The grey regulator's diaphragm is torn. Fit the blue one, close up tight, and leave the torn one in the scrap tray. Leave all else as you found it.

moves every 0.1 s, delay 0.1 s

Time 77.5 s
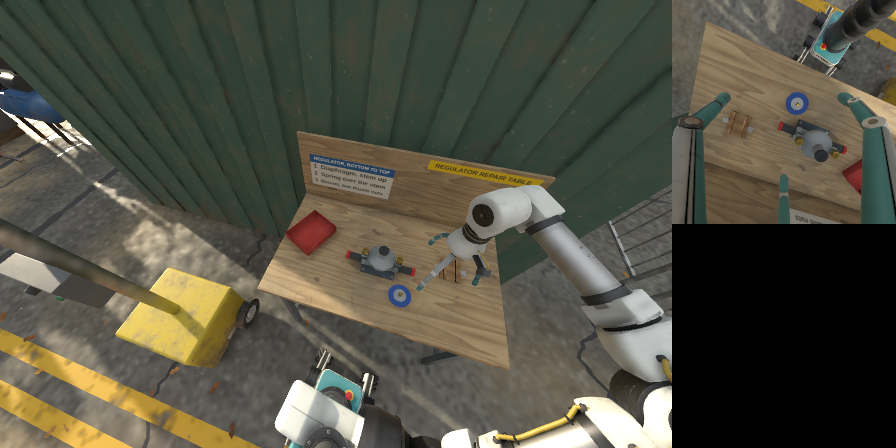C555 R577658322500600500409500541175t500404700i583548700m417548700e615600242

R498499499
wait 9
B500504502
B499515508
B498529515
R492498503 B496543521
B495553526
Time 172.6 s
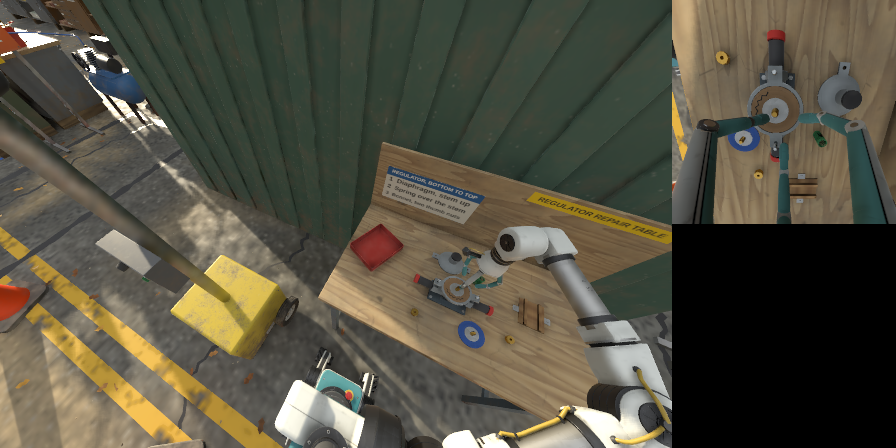C555 R616696326501600500583499555051t500468699i528516699m473516699e630629238

hold
R497501499
hold
hold
R498505500t500502500i498499500m501499500
R498512500t500508500i493496500m506496500
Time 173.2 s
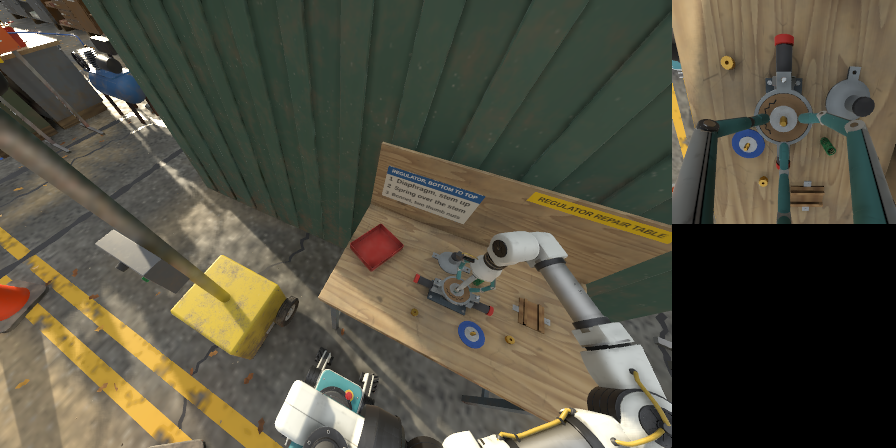C555 R613700324500600500583500555051t500468699i528516699m473516699e631630237

R498515500t500511500i490494500m509495500
R498514500t500511500i490494500m509495500
R498509499t500511500i490494500m509495500
R498504499t500511500i490494500m509495500
Rt500504500i496498500m508495500
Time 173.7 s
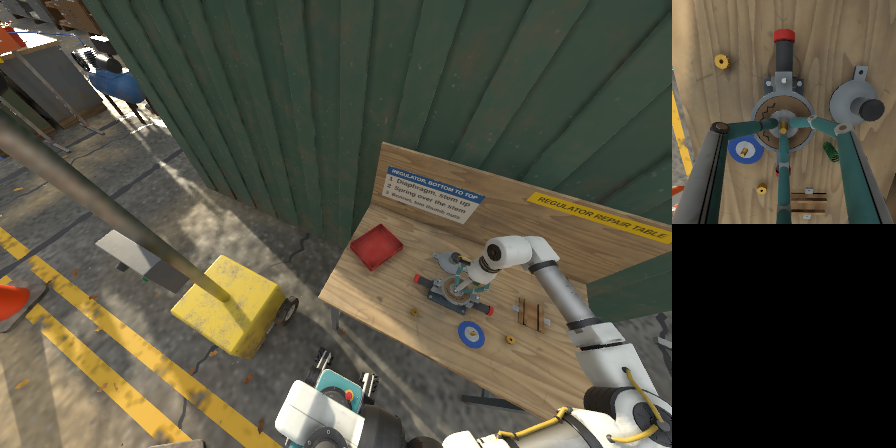C555 R612706324500600500583500555019t500485699i514508699m485508699e631632237

Rt500504500i496498500m503498500
Rt500501500i499499500m500501500
Rt500509497i489494496m508495497
Rt500516494i480488491m519489492
R499498500t500514495i482489492m517490493
R499492499t500514495
R498485500i482489492
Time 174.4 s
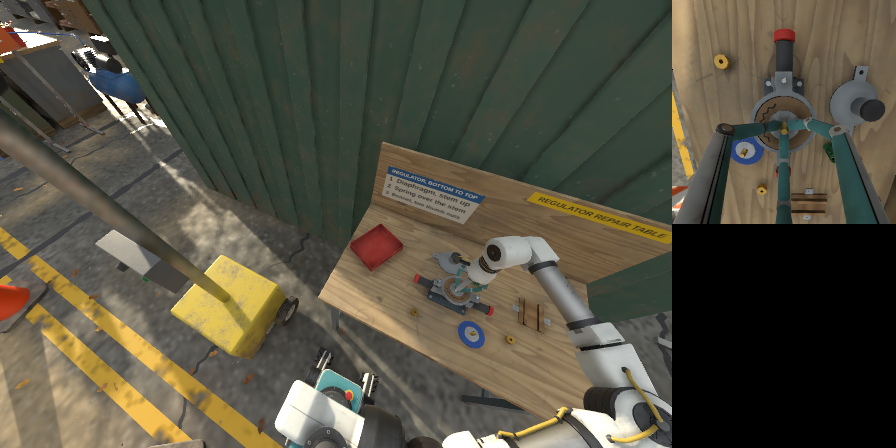C555 R612706324500600500583500555009t500490699i509506699m491505699e631633237

R495473502m517491492
R490466506t500514494i481488491m518490492
R478465516t500516494i479487490m519489491e490484518
R466472526t500518493i477486489m521488490e484483532
R454484535t500519493i475485488m523487489e480488542
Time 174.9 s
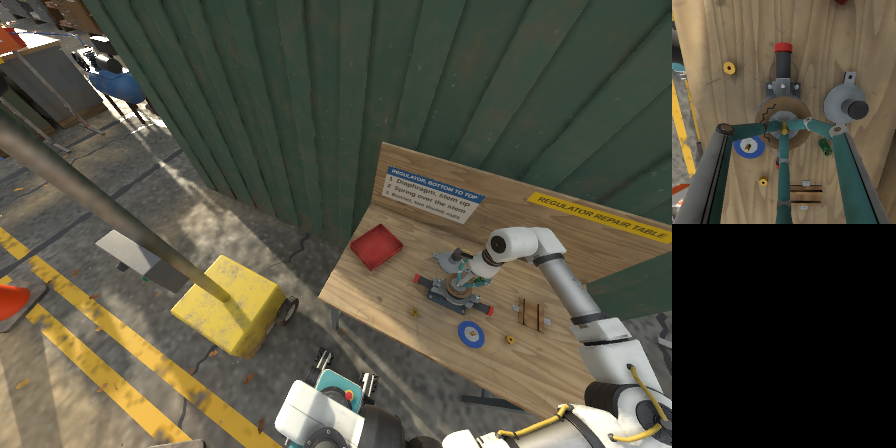C555 R609695327500600500584500555008t500490698i509506699m491505699e629629240

R448496541e476492548
R445505543t500518493
R445511543i475484487
R445514542
R446515542
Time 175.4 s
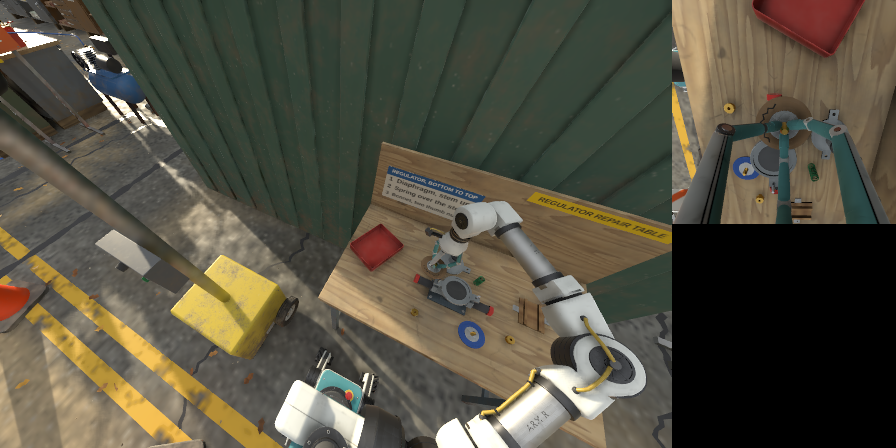C555 R588693344500600499583500555008t500490698i509506699m491505699e618624261

R445515542
R445515543e460509546
R445516542e455508543
R447518542
R448522540
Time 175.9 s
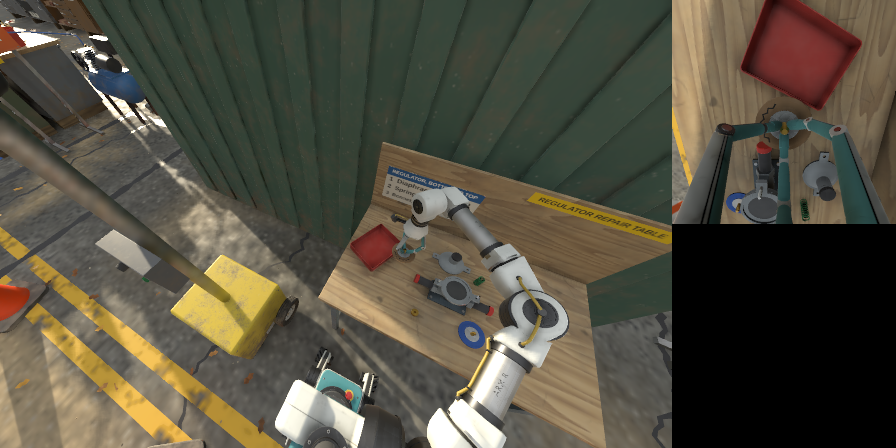C555 R564701363500600499583501555008t500490698i509506699m491505699e601628283

R452526537
R463528528
R475526519
R487517509
R495507503
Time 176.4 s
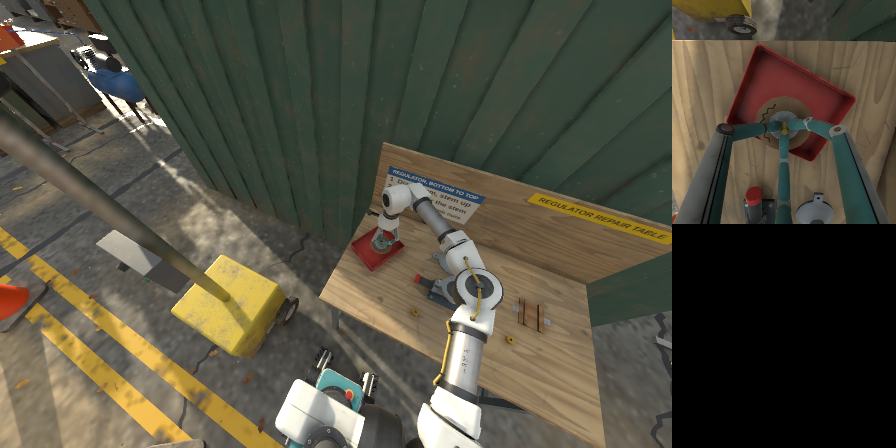C555 R546713378500600499583501555008t500490698i509506699m491505699e583636297

R499501499
hold
hold
R498509499
R498518499
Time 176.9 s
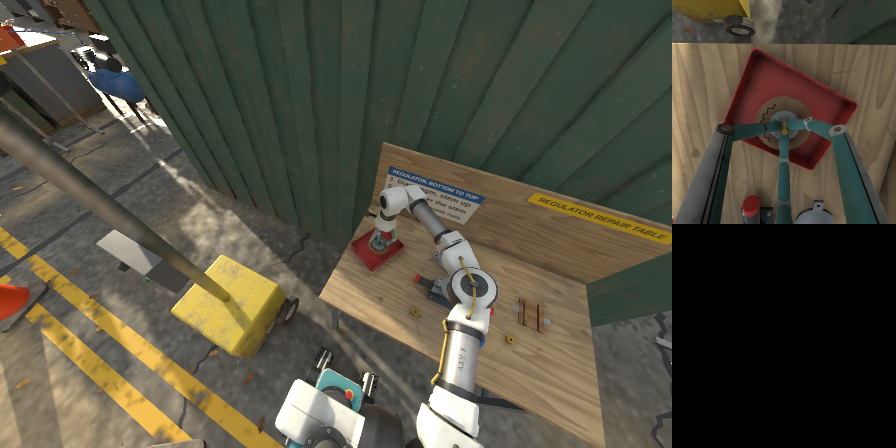C555 R545716379500600500583500555008t500490698i509506699m491505699e582637298

R499526499
R499527500
R499522499m524488489
R498515500
R498507499
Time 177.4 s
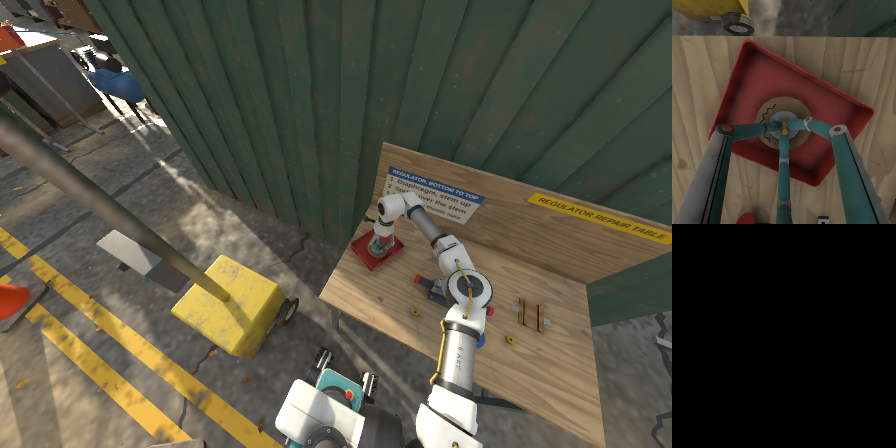C555 R545726379500600500583500555008t500490698i509506699m491506699e582643298

hold
R499500499
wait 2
R499500499500501500500t500509497i487492495m512494495
Rt500499500i500500501m500500501
R499499499i501500500m499500500
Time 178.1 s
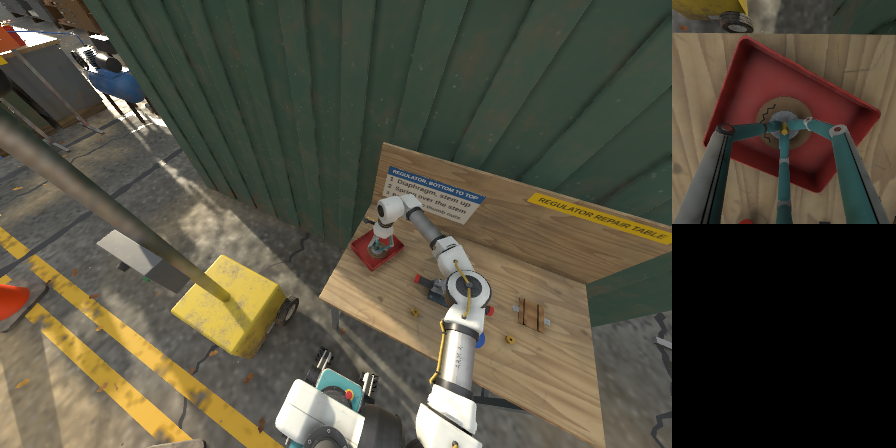C555 R545728379500600500584500555008t500490698i509506699m491506699e582644299

R499497500t500499500i501501500m499501500
R499491500t500498500i501501499m499501499
R499482499t500498500i502501500m498501500
R499469498500499500500t500491500i507504500m493504500
R501458495t500486500i512507500m488507500
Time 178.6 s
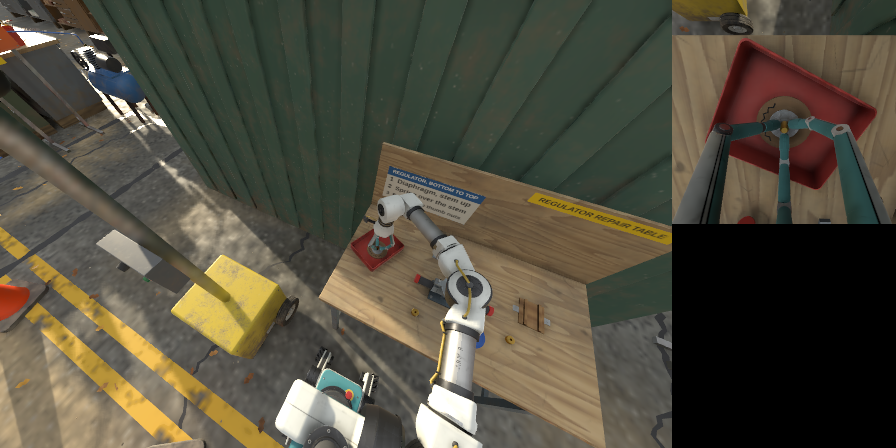C555 R545725379500600500584500554015t500487699i512507699m489507699e582643298

R509451487t500484501i514508500m486508501
R520451476
R532459463t500495500e541474470
R541471452t500498500m498501500e551478460
R546482446e553485455
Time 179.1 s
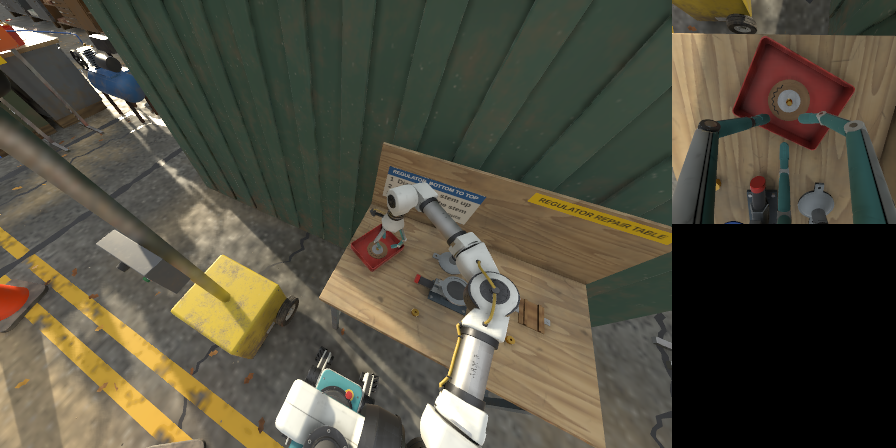C555 R553704370500600500583500555051t500468699i528516700m473516700e596629287

R548489444e552490451
R548494443
R548496443
R548497444
R548497444
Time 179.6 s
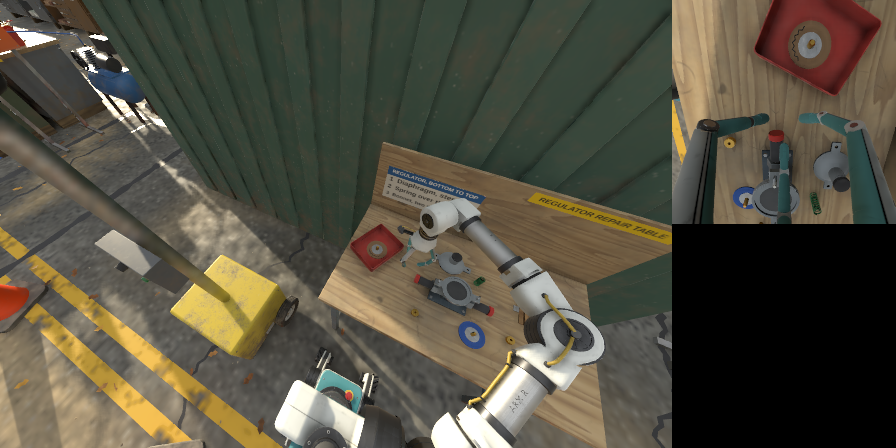C555 R573700347500600501583500555052t500467700i528516700m472517700e614625268

R548497444
R548497443e530508439
R548497443e526508436
R548497444e522511436
R548498444e518513435
